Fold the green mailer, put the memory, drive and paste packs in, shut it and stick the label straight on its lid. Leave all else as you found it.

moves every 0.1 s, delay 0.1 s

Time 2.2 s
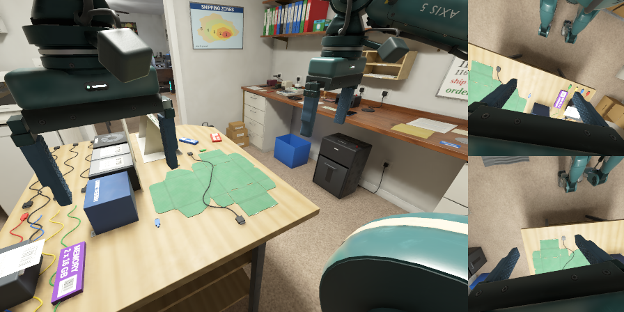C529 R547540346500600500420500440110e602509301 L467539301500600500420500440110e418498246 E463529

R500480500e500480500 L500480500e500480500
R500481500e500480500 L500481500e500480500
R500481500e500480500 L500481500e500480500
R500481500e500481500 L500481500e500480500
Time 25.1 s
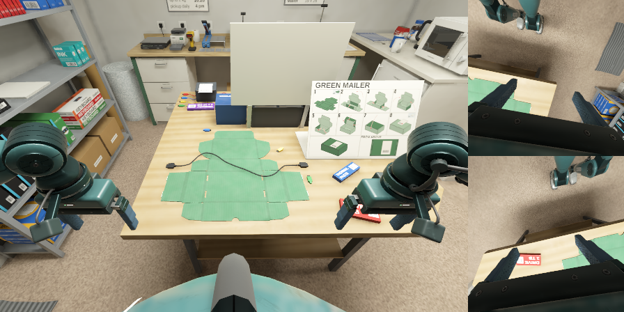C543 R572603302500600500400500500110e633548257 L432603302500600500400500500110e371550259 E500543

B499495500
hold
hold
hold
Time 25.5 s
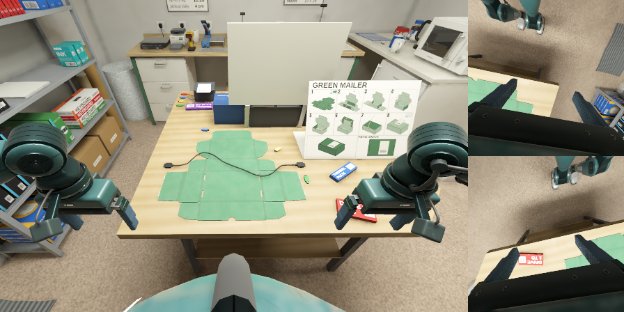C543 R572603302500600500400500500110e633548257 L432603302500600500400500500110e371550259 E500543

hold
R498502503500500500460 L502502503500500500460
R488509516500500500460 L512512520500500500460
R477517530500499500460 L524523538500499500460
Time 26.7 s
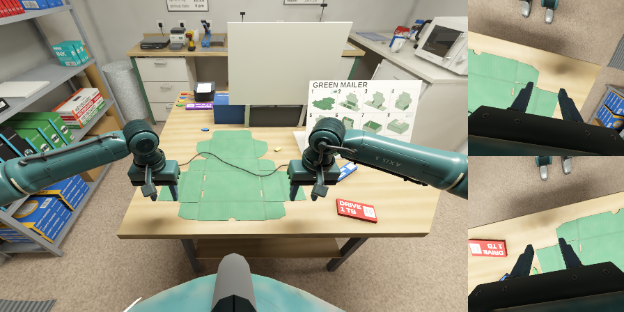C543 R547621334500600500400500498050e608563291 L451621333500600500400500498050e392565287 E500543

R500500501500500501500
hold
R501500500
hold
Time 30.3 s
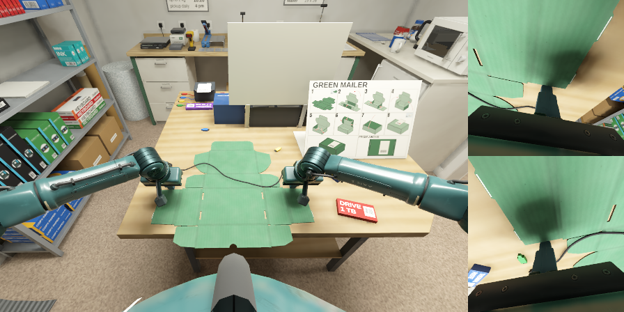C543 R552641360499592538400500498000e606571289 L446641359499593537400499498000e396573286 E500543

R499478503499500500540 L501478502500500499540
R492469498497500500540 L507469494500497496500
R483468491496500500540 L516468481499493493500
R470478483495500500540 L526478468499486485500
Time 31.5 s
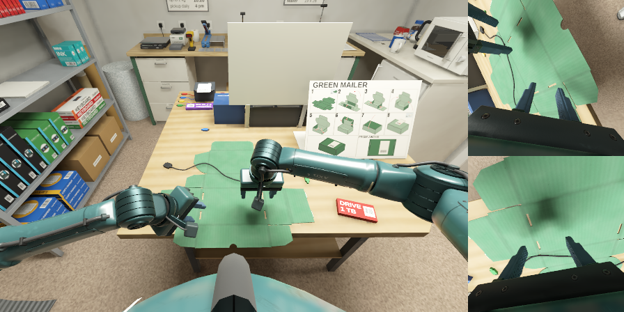C543 R518633341500598521400500498080e587572300 L477627322537581546443559443040e388583269 E500543

R498524499 L534508461498477474500
R500512500 L525522475499480477500e522539444
L514536491499484482500e524534439
L505536503499491490500e520522457
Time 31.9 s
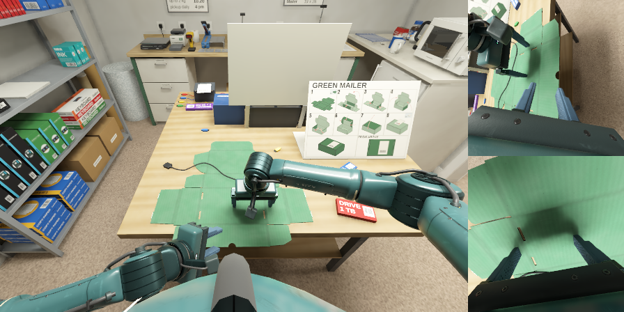C543 R515641341499598518400500498104e583576301 L491632307548565559490571430040e395600249 E500543

L500525511e513512481
L499512516e507505500
L499503517e503501510
L499494513e500499511
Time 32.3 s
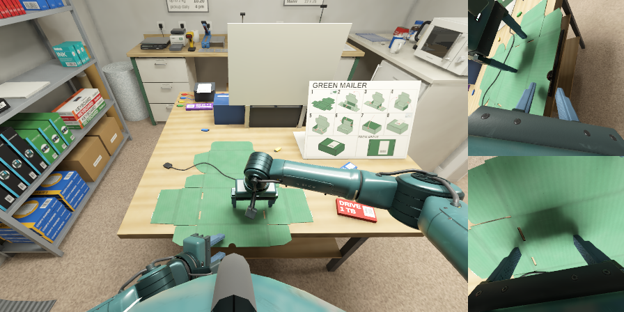C543 R515641341499598518400500498104e584576300 L492643311549561562501571429040e401607240 E500543

L500489507e499499509
L500486505e499498508
L500485508500500500460e499498509
L500487511e500499510
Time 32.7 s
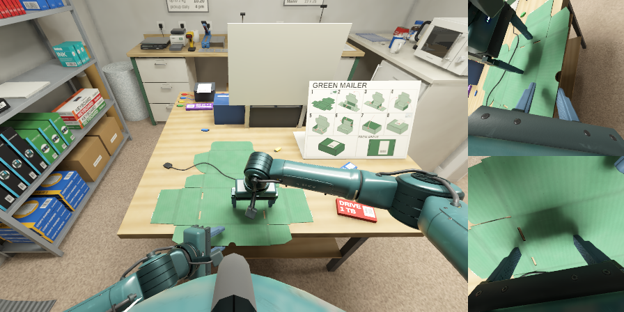C543 R515641341499598518400500498104e584576300 L492638314549562561501570429041e401606243 E500543

L500490514e501499510
L500494512e501499507
Le501500504
hold
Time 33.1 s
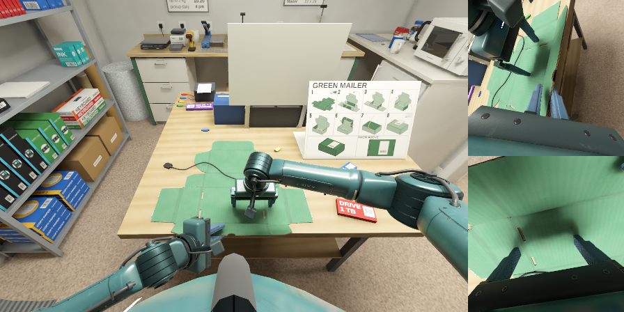C543 R515641341500598518400500498105e583576300 L492635317549562562501570429008e401606246 E500543

hold
hold
hold
hold
R502496498
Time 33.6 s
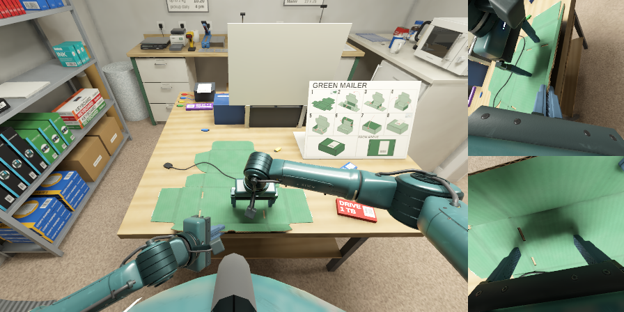C543 R515641341500598518400500498105e583576300 L492634317549562562500571429003e401605246 E500543

R504480497
R514459492499499500500
R527451483497499500500
R545463479496500500500
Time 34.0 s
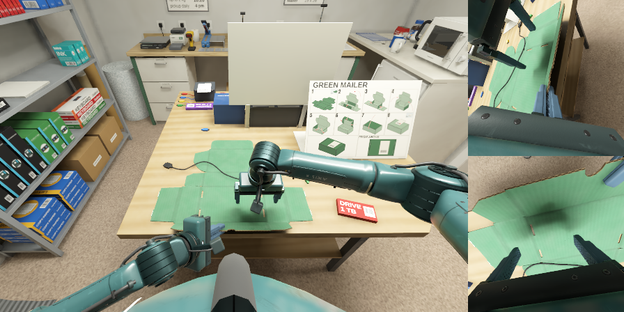C543 R522627336500599516400500497105e592569300 L492634317549561562501571430003e401606246 E500543

R558479477496500500500
R564489475496500500500
R565492475496500500500 L500497500
R565494476495500500500 L498477501501500499500
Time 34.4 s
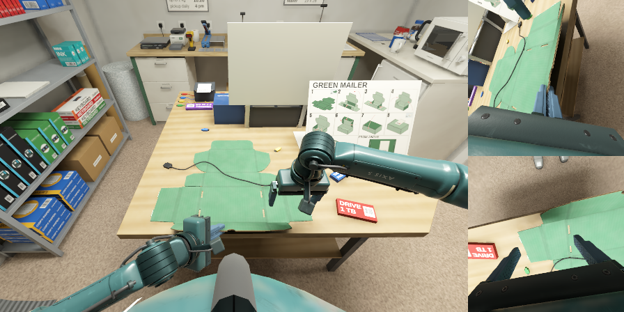C543 R548620326499599510400500497105e615562284 L492634317548561562501571430003e401605246 E500543

R565496476495500499500 L497455503503500500500e494493513
R565496475496500499500 L498446506505500500500e496492519
R565496475496500500500 L500445509506500500500e500494522
R565496476496500500500 L500444513507500500500e504495527
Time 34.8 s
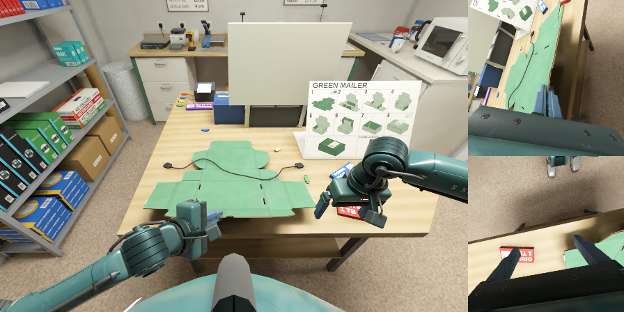C543 R573619317500600505400500497105e628556268 L491616319548558566501575434003e400603250 E500543

R560496478496500500500 L500443518507501499500e507493533
R538497486 L500443523506501499500e509489539
L500444527505500500500e512485543
L500447530502500500500e514480545
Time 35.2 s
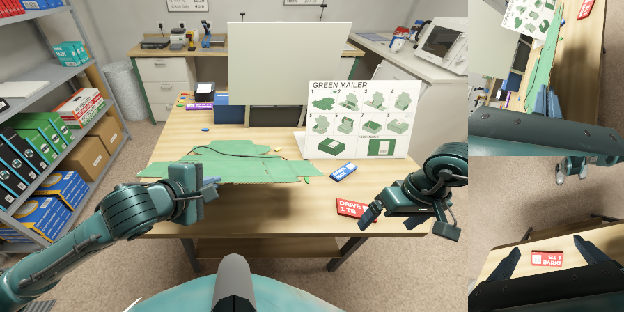C543 R593617309499600501400499497105e635547248 L491590327549552570500580440003e402600265 E500543

L500452529498500499500e515476544
L500458513494500499500e515476538
L500463496491500500500e515477533
L500465490490500500500e517475530
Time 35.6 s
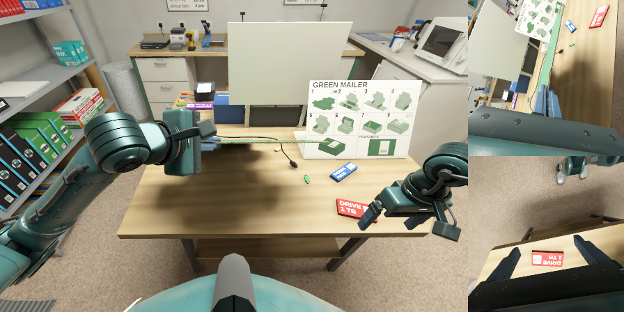C543 R593617309500600500400500497105e635547248 L491568335549558566500575434003e410587288 E500543

L501466491489500499500e519474528
L501469489489500499500e518474525
L500474486490500500500e514476521
L500480481492500500500e507477515
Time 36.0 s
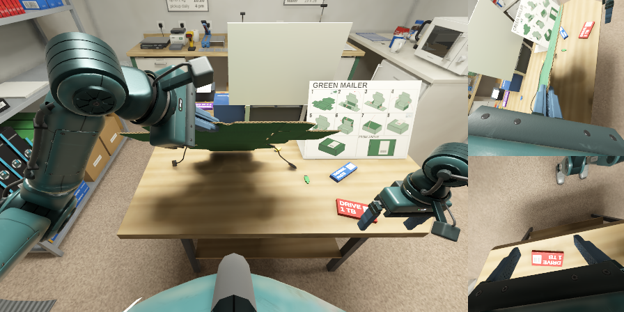C543 R593617309500600500400500497105e635547248 L491556330549567556501564423003e416579297 E500543

L500484478494500500500e505481511
L501486476495500500500
L501486478495500499500
L501481486497500499500
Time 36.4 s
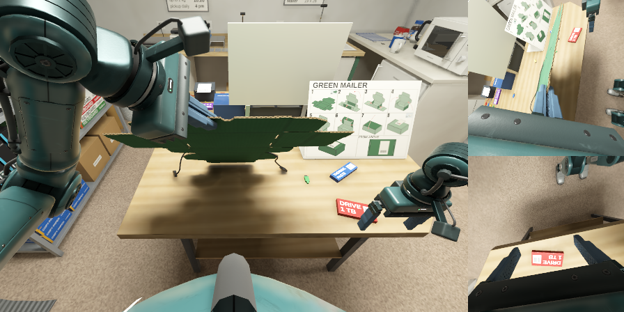C543 R593617309500600500400500497105e635547248 L492549321549572549501556417003e420570303 E500543

L500477498
L500486517502500500500
L500500533505501500500
R500500500 L499510536507500500500
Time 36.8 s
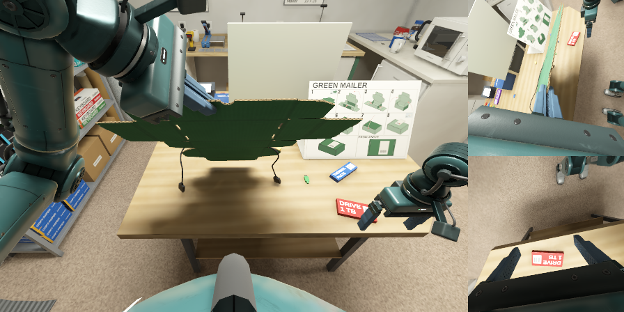C543 R593617309500600500400500497105e635547248 L492543326549572549501556417003e422565305 E500543

L499515532508500500500
L499519527509500500500
L499522522510500500500
L500524517511499500500e485519484
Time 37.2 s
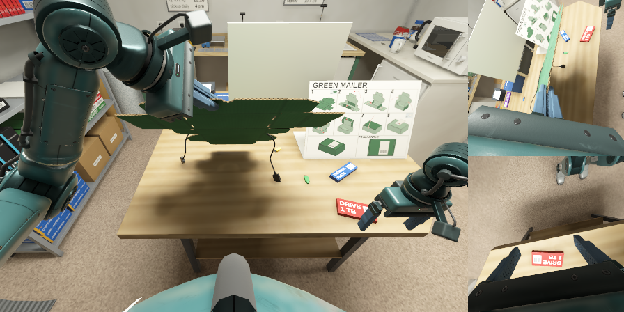C543 R593617309500600500400500497105e635547248 L491551338549565558501566425003e417573300 E500543

L500525513511499500500
L499527507510500500500
L499530502511500500500
L500532497512500500500
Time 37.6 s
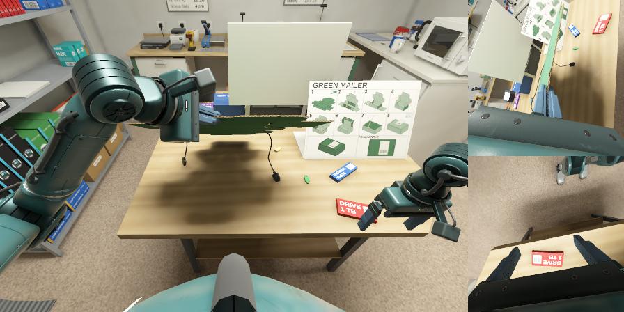C543 R593617309500600500400500497105e635547248 L491561342549557566501575434003e412580294 E500543

L500536492512500500500
L500549486512500500500e481531454
L500562481511500500500e480532442
L500566476504500500500e485526444
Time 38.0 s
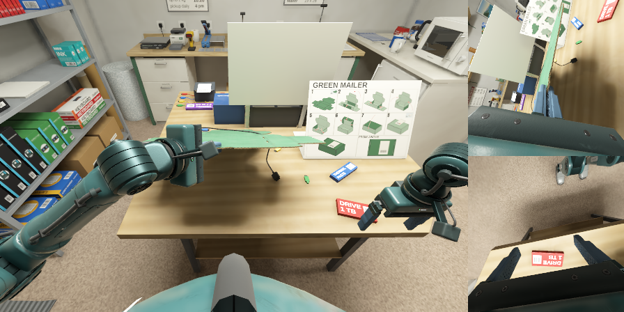C543 R593617309500600500400500497105e635547248 L491581337549544575501586449003e405593278 E500543

L500564475496500500500e491517455
L500562479491500500500e495511467
L500559483489500500500e497507475
L499556488489499500500e500505481
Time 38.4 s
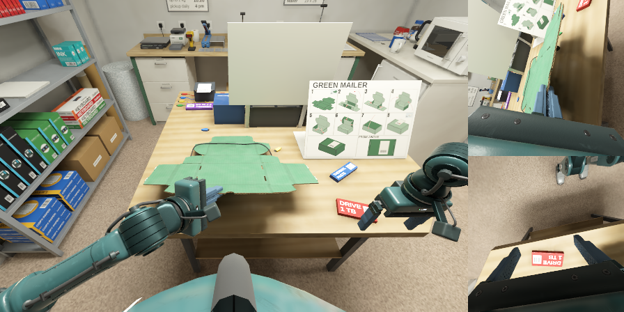C543 R593617309500600500400500497105e635547248 L492612326549550571501581442003e400602255 E500543

L499553492490499500500
L500547496491500500500
L500539498492500500500
L499523499495500501500
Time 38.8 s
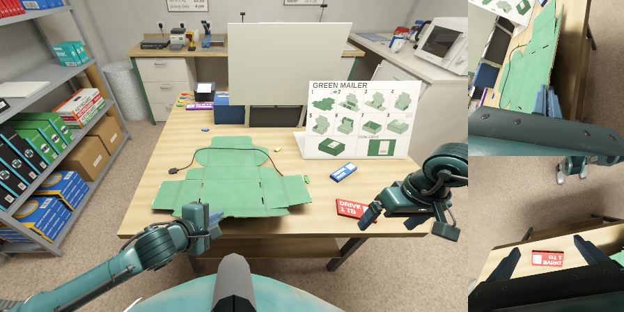C543 R593617309500600501400500497105e635547248 L492630325550557565501574433003e401604250 E500543

hold
L500501500498499501500
L500501500
L500501500498500501500
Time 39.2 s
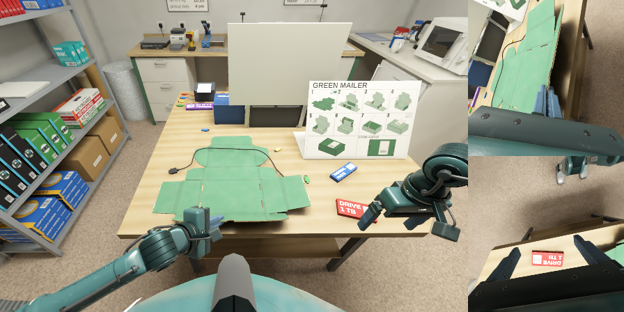C543 R593617309500600500400500497105e635547248 L491634324549559564501573431003e401605249 E500543

hold
hold
L500481502e497495511
L500460504e495491520
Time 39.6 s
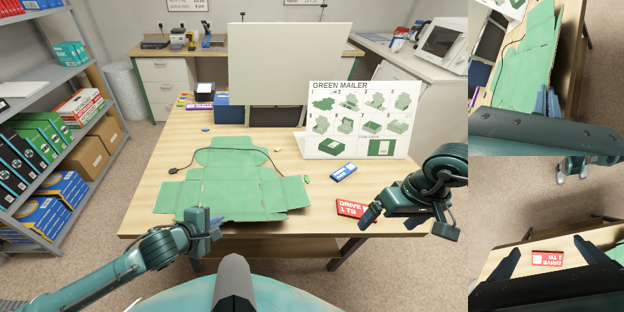C543 R593617309500600500400500497105e635547248 L491631325549560563501572431003e401604251 E500543

L500449503498500501500e497490525
L500446501498500500500e500490527
L501442499498500500500e503490530
L501439497497501500500e507488534
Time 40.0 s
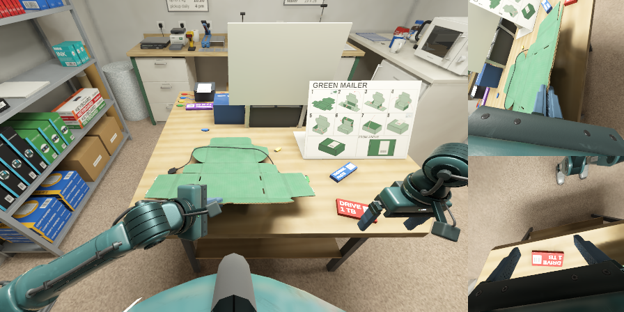C543 R593617309500600500400500497105e635547248 L491607325548562562501570429003e401600263 E500543

L501439498496501499500e511485539
L501440500496500499500e514481543
L501442503496500500500e518477545
L501444506496500500500e520473544
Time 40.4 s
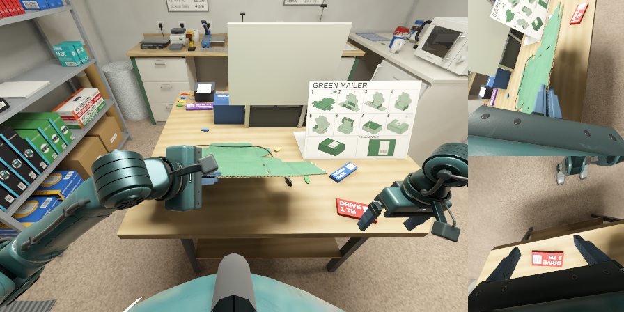C543 R593617309500600500400500497105e635547248 L491581325548566558501566425003e407591281 E500543

L501447512495500499500e520469541
L501449518494500499500
L500451525493500500500
L500454531492500500500
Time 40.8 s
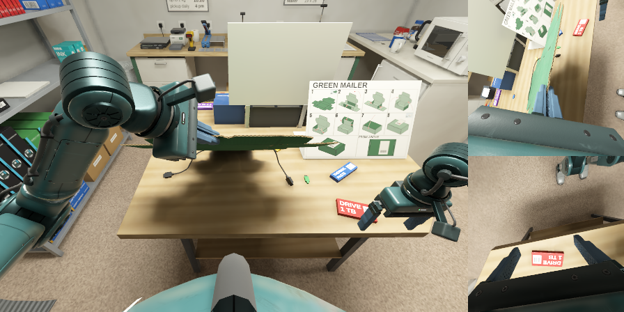C543 R593617309500600500400500497105e635547248 L491559332548571551501558418003e416576298 E500543

L500458538491500499500e510456523
L500462544490500499500e507453519
L499467547490499499500e513456516
L500472548490499499500e512455512
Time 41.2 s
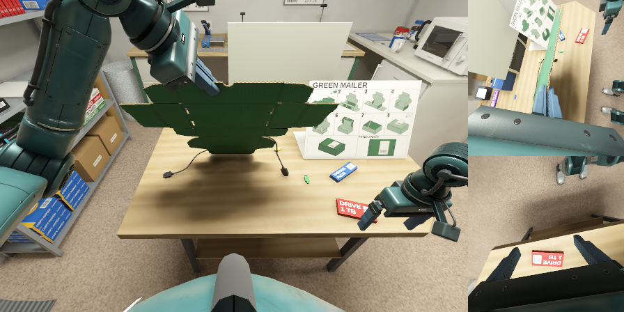C543 R593617309500600500400500497105e635547248 L491543348549578539501545411003e420561306 E500543

L500478547491499500500e515458509
Re500501500 L499482544491499500500e523461508
L499488540491499500500
L500491536492499500500
